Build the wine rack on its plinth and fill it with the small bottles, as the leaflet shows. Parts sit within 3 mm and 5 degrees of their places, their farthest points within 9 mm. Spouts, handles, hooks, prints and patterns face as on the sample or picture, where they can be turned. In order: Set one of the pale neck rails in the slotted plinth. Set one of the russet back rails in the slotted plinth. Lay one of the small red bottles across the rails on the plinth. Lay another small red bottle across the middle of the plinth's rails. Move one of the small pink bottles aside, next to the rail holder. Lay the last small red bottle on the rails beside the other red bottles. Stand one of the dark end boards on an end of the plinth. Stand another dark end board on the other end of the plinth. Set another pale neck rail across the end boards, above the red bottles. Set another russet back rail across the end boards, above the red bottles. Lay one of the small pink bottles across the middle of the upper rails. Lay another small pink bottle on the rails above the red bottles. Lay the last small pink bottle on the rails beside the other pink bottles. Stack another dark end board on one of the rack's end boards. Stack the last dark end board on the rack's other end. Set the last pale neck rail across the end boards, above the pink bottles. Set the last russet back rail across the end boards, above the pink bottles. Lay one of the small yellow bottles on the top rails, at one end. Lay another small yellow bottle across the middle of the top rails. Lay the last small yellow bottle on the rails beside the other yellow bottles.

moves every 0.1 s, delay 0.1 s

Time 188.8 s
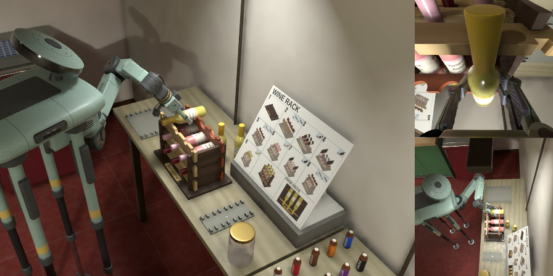C537 R480753629550582528450500587059e400727684

R499498500
R498492499
R497483498
R495474497
R495468497500500500514
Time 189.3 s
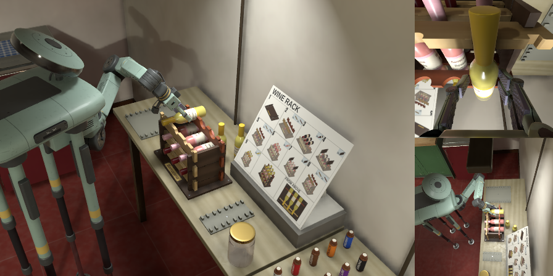C537 R478747628550582528450500587059e400724683

R497468498499500501500
R501474501497500503500
R510479506492499505500
R518484511488498508500
R527489515484497512500
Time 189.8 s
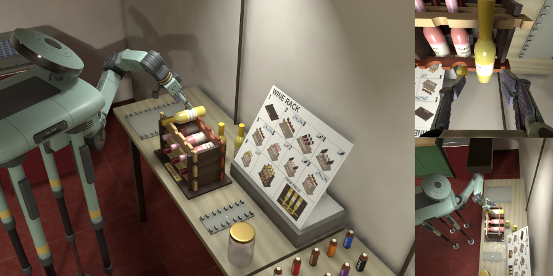C537 R481733630543588520449506586073e403720680

R533492517481496514500e529508494
R536495519480495515500
R537498519480494516500
R536500517482491516500
R533502513485489515500
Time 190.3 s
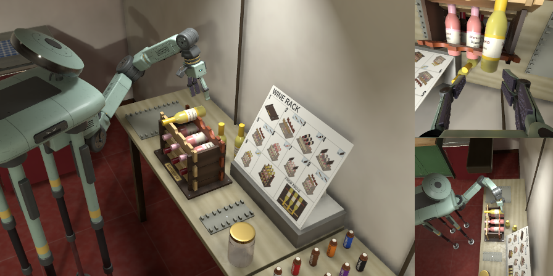C537 R500731640516598487436520574073e421723674

R524503506491486512500
R516502501494484510500
R517498497494481509500e515488481
R523496494493479509500e517483475
R530496491492477510500e524485467
